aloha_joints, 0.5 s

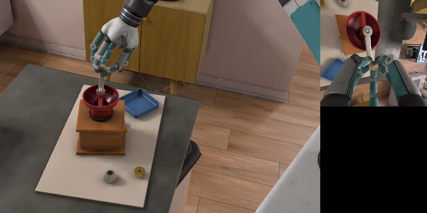R joints 12 47 79 38 53 -19, 739 -14 200, 22 45 -86, 95 -29 8, 21, tips 0 -19 147, 17 -6 147, 11 14 147, -11 15 146, -18 -5 147. Torso joints 863. Camera 68 660 868, 43 -63 -65, -78 -62 7
[0.204, 0.818, 1.374, 0.658, 0.925, -0.327, 0.13, 0.000, -0.019, 0.147, 0.017, -0.006, 0.147, 0.011, 0.014, 0.147, -0.011, 0.015, 0.146, -0.018, -0.005, 0.147, 0.863]

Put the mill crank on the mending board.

[0.183, 0.753, 1.454, 0.640, 0.827, -0.359, 0.02, 0.000, -0.008, 0.141, 0.004, -0.002, 0.138, 0.003, 0.004, 0.139, -0.004, 0.006, 0.139, -0.004, -0.001, 0.138, 0.863]
